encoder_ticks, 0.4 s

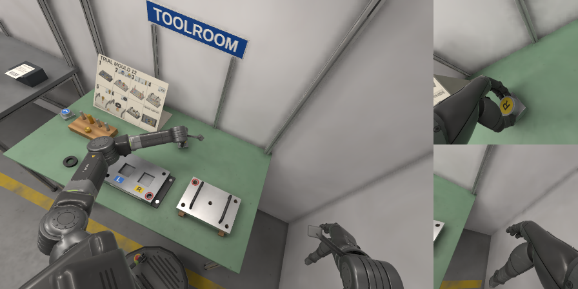R joints 98 52 -46 99 73 -110 37, 474 -302 379, 0 0 -100, 100 0 0, 96, tips 15 -12 123, 21 106 124, 4 106 125, -13 107 122, -28 104 102. L joints 65 47 -61 82 36 -82 70, 599 380 37, -1 1 -100, -76 -65 0, 37, tips 15 -20 125, 25 -72 126, 6 -73 125, -10 -41 59, -21 -40 54. Torso joints 288. Base. Camera 140 -68 927, 53 28 -80, 66 -73 19
3166,2641,1519,3173,2882,799,2465,96,15,-12,123,21,106,124,4,106,125,-13,107,122,-28,104,102,2783,2585,1355,2978,2454,1115,2849,37,15,-20,125,25,-72,126,6,-73,125,-10,-41,59,-21,-40,54,288,0,0,2048

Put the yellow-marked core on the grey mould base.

3165,2643,1520,3175,2883,799,2466,96,15,-12,123,21,106,124,4,106,125,-13,107,122,-28,104,102,2795,2721,1402,3142,2613,1180,2610,22,18,-50,115,21,-54,121,6,-58,120,-10,-42,56,-21,-41,52,289,0,0,2048
